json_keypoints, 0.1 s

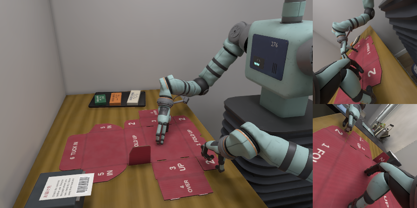R 447 -29 13, 2 2 -100, 47 88 3, 81, tips 12 -9 103, 18 86 105, 3 87 105. L 336 167 15, 5 -13 -99, -35 93 -14, 25, tips 13 -13 90, 13 -66 91, 5 -36 62. Base. Camera 620 700 481, -18 -90 -40, -98 19 0
{"right": {"points": [444.4, -31.8, 133.2, 423.9, -73.6, 11.7, 470.8, 15.4, 14.8], "thumb": [12.4, -8.7, 102.9], "index": [17.8, 86.0, 105.3], "middle": [3.3, 86.5, 105.3]}, "left": {"points": [330.2, 182.3, 133.3, 328.5, 187.7, 11.4, 344.2, 146.0, 17.6], "thumb": [13.4, -13.4, 90.2], "index": [13.2, -65.7, 91.3], "middle": [4.9, -36.4, 62.4]}, "base": [0.0, 0.0, 0.000]}

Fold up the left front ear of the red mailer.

{"right": {"points": [445.7, -31.7, 122.6, 427.0, -68.3, 1.6, 467.6, 9.3, 3.6], "thumb": [11.9, -2.3, 103.4], "index": [17.8, 86.3, 104.9], "middle": [4.4, 86.5, 106.6]}, "left": {"points": [332.7, 183.0, 132.2, 330.7, 188.4, 10.3, 346.4, 146.6, 16.5], "thumb": [13.3, -13.4, 90.1], "index": [13.2, -65.7, 91.2], "middle": [4.9, -36.4, 62.3]}, "base": [-0.1, 0.1, 0.000]}
